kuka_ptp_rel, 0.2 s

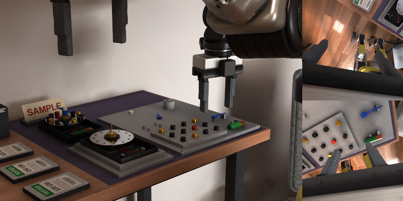R joints 91 54 -103 131 -98 81 104, 322 -177 925, 1 0 -100, -44 -90 0, 60. L joints -8 122 33 125 -51 89 -134, 298 271 1142, 0 0 -100, 0 -100 0, 110. Torso joints 429. Base. Camera -190 824 1266, 55 -79 -28, -82 -57 -1

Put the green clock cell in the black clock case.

R: PTP_REL {A1 -1.80, A2 7.91, A3 -2.03, A4 3.49, A5 -3.42, A6 -1.64, A7 -8.48}
